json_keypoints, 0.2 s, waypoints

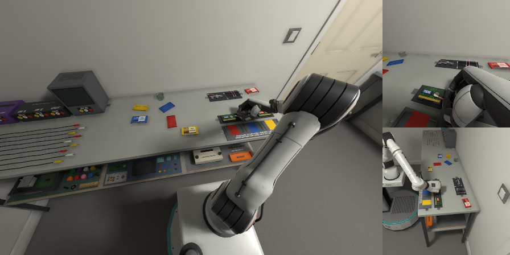R 536 -257 25, -1 61 -79, 100 1 -1, 0, tips 24 58 154, 27 74 157, 9 64 89, -15 61 79, -31 60 72. Base. Camera 16 142 636, 62 -10 -78, -16 -99 0
{"arm": {"points": [537.7, -330.9, 119.3, 526.4, -257.3, 24.6, 546.4, -257.1, 24.5], "thumb": [23.9, 58.2, 154.4], "index": [26.6, 74.4, 156.5], "middle": [9.3, 64.3, 88.9], "ring": [-14.6, 60.8, 79.2], "little": [-31.3, 59.7, 72.2]}, "base": [0.0, 0.0, 0.000]}

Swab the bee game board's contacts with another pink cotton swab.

{"arm": {"points": [537.3, -323.5, 119.3, 525.9, -249.7, 24.8, 546.0, -249.5, 24.6], "thumb": [24.4, 62.5, 152.2], "index": [26.7, 71.3, 155.1], "middle": [9.3, 63.8, 88.8], "ring": [-14.9, 61.0, 79.1], "little": [-30.5, 59.2, 72.6]}, "base": [0.0, 0.1, 0.000]}
